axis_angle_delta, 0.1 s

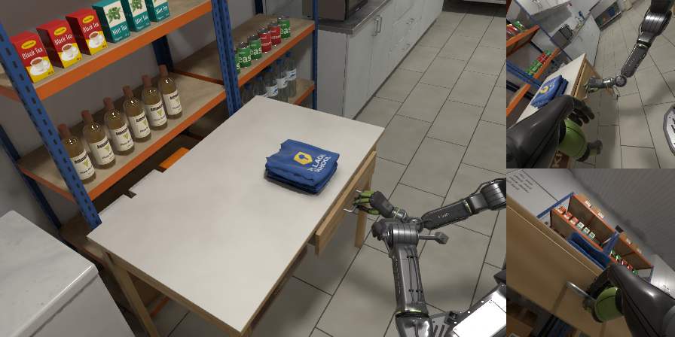R 585 -148 733, 91 -1 -41, 41 2 91, 0, tips 15 37 124, 20 51 125, 3 52 124, -13 54 122, -28 50 109. L 370 133 913, 5 -7 -100, -47 88 -9, 40, tips 14 -20 125, 21 -75 125, 4 -74 125, -13 -75 122, -28 -77 110. Base. Camera 206 924 1872, 49 -59 -64, -82 -57 -10

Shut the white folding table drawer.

right position: 0.9 -0.3 -0.1; rotation: 0.99 0.07 -0.08 0.7; thumb: 0.4 3.2 -1.6; index: 0.0 -1.8 -0.9; middle: 0.1 -0.8 -0.4; ring: 0.1 -0.6 -0.2; little: 0.1 -0.2 -0.1
left position: 0.0 0.0 0.0; rotation: 0.99 0.10 -0.13 0.1; gripper: 4.0; thumb: 0.0 0.0 0.0; index: 0.0 0.0 0.0; middle: 0.0 0.0 0.0; ring: 0.0 0.0 0.0; little: 0.0 0.0 0.0
base: 0.0 0.0 0.0
